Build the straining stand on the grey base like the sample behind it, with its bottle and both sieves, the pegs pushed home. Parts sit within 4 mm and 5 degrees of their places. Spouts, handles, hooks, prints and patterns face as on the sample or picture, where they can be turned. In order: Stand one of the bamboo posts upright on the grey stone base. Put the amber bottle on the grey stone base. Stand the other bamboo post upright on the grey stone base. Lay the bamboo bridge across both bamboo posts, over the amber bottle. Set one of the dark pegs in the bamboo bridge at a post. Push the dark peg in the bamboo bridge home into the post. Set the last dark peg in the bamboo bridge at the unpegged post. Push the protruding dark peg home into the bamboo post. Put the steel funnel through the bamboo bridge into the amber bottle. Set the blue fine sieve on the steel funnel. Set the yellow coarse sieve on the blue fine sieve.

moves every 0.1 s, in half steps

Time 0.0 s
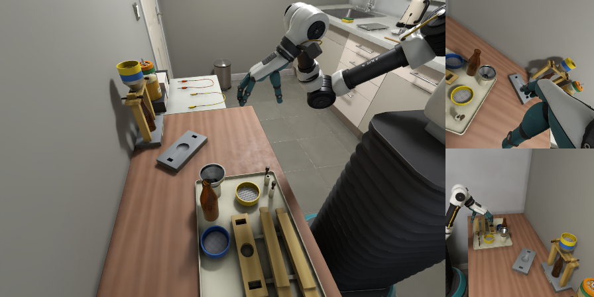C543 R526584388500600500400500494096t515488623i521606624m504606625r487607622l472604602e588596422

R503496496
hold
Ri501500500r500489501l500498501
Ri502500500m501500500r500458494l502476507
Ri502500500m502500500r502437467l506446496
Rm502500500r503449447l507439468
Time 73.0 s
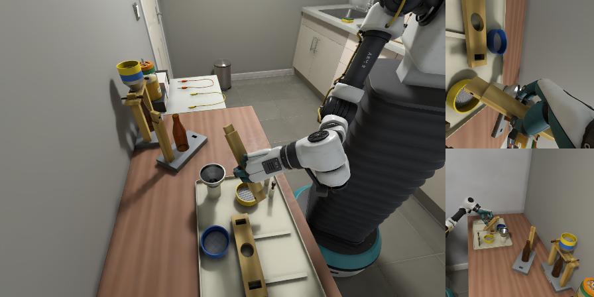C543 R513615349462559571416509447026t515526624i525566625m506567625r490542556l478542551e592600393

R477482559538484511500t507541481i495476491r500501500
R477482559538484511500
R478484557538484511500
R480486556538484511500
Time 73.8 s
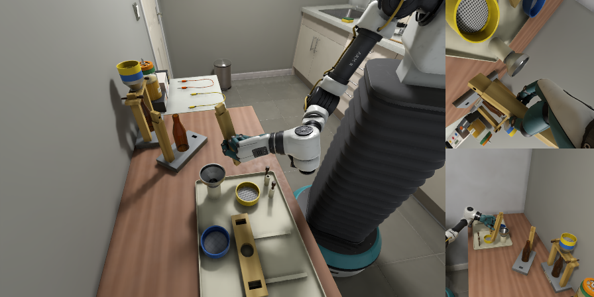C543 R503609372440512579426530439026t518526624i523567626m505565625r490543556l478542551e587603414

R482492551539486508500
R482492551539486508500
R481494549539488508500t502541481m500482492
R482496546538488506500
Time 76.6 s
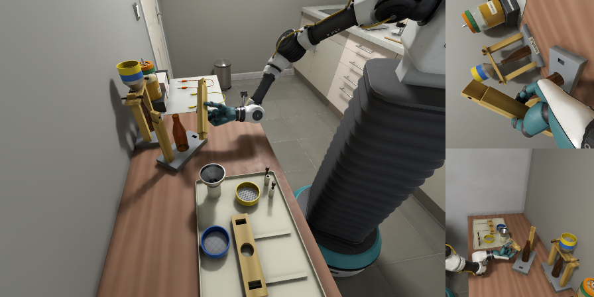C543 R477606419434435461425563522026t512526624i524565625m509567625r490543556l478542551e567569468

R496496502510498502500
hold
R501496497
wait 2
Rt509541481m497479490
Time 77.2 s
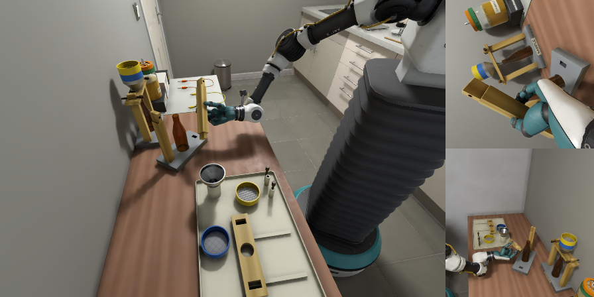C543 R476607419435436459425562524026t514526624i524566626m509567625r490543556l478542551e567569468

hold
R502496495
hold
hold
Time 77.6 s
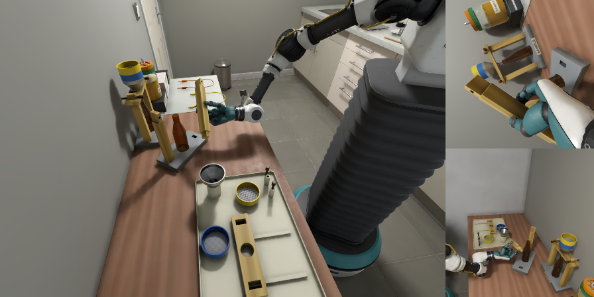C543 R476607419435436459425562524026t517525624i524566626m509566625r490543556l478542551e567569468

hold
R494496507516498501500
R485496516531496505500
R480496523539494508500
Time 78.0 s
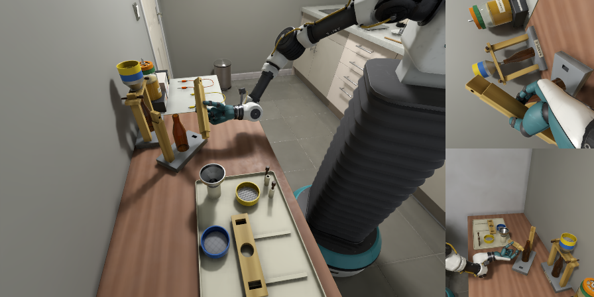C543 R475607420436440452424558529026t517525624i523566626m509566625r490543556l478542551e566567468

R482496522539494508500
R482496522541494507500
R482496522542494509500
R481494520540496510500
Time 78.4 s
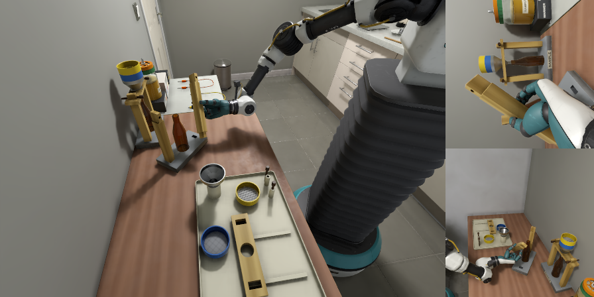C543 R471608425442452434419544540026t517525624i523566626m509566625r490543556l478542551e563563469

R480494518539496508500
R479494516539496508500
R478494515540496510500
R480494514537496509500
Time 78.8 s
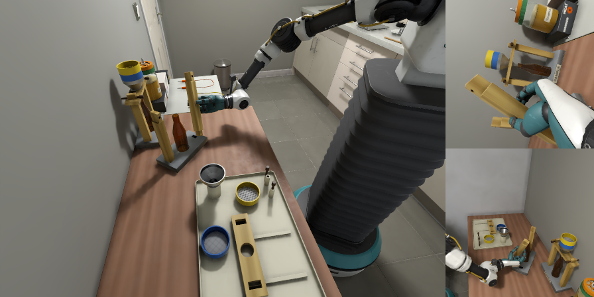C543 R467608428447469421416526547026t517525624i523566626m509566625r490543556l478542551e561560468

R479494512536496510500
R484498512530498508500
R486504509523500507500
R495514503513500505500
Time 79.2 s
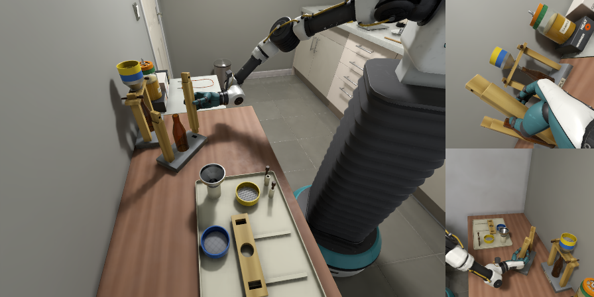C543 R463609431450483415414511549026t517525624i523566626m509566625r490543556l478542551e559559467

R499524498
R503518496502500499500
R503504496t504542481i497477491m497481491
hold
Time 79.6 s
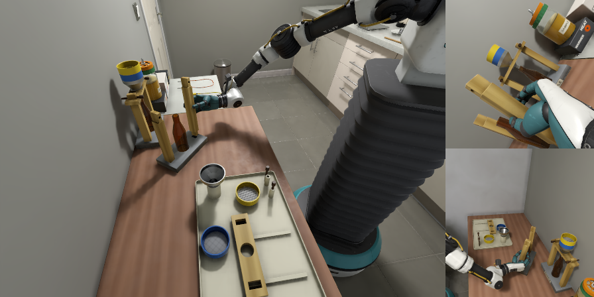C543 R462614431450485415414509549026t517525624i523566626m508566625r490543556l478542551e560564465

hold
hold
hold
R505492496
hold
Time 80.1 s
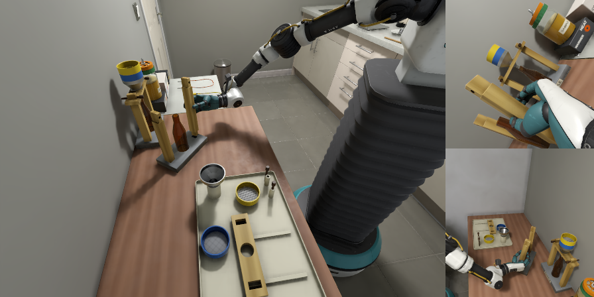C543 R462613431450485415414509549026t516525624i523566626m507566625r490543556l478542551e560564465

hold
hold
R504500498499500503500
R504506500498500505500
R505510502499498507500
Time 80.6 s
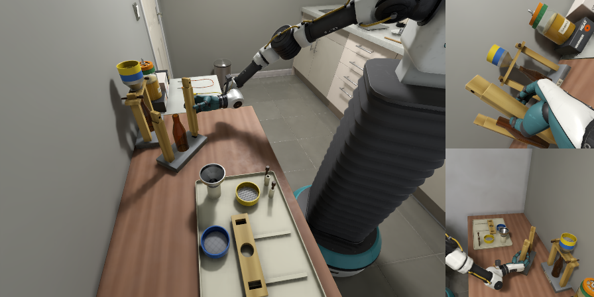C543 R463614431450484415413508549026t516525624i523566626m507566625r490543556l478542551e561566464

R505510502
R505510502
R503504501
R501498502
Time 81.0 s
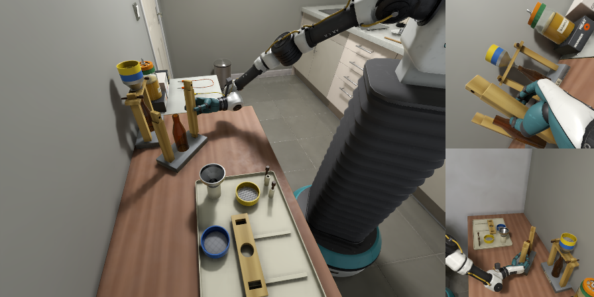C543 R463617432451483414413507548026t516525624i523566626m507566625r490543556l478542551e561570460

R499496503
R498496505
R498496505
R500494500503500501500
